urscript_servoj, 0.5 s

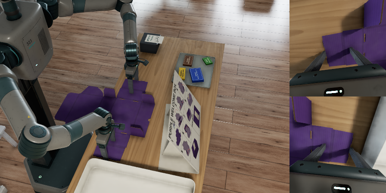R joints 85 45 -116 111 -104 63 70, 528 -242 14, 0 3 -100, 1 -100 -3, 102. L joints 75 44 -102 112 72 -72 -108, 520 216 14, 0 -3 -100, 2 -100 3, 101. Torso joints 833. Base. Camera 984 -1036 1345, -21 65 -73, 96 26 -4
servoj([1.4878, 0.7800, -2.0185, 1.9327, -1.8152, 1.0994, 1.2131]) # right
rq_move(53) # right
servoj([1.3126, 0.7765, -1.7783, 1.9548, 1.2520, -1.2620, -1.8807]) # left
rq_move(53) # left
set_torso([0.833])
set_base([0.000, 0.000, 0.0000])

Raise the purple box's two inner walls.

servoj([1.5237, 0.7889, -1.9963, 1.9723, -1.7788, 1.1203, 1.2203]) # right
rq_move(56) # right
servoj([1.3566, 0.7804, -1.7682, 1.9917, 1.2952, -1.2760, -1.8654]) # left
rq_move(56) # left
set_base([0.000, 0.000, -0.0001])
